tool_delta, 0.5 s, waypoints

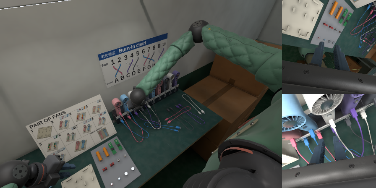R -81 695 657, -17 88 44, 93 -1 36, 21. L -324 588 217, 31 87 39, 54 -50 68, 24. Base. Camera 842, -4 66 75, 100 5 0

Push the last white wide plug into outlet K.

R476610499466499565500 L500500500 B500500500
